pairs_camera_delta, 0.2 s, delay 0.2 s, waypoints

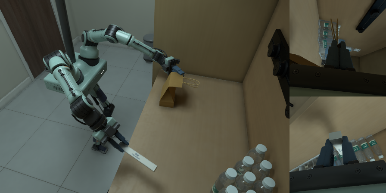R -88 198 776, 62 71 34, 59 -70 40, 23. L 202 -124 1074, 54 57 -62, 0 -73 -68, 6. Camera 801, 0 -73 -68

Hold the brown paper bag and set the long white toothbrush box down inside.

R: position x=-7 y=-34 z=-13 rotation rx=+8.0 ry=+7.1 rz=+0.5 grip=-5 | L: position x=-19 y=-6 z=+8 rotation rx=+0.0 ry=-4.0 rz=-3.8 grip=-6
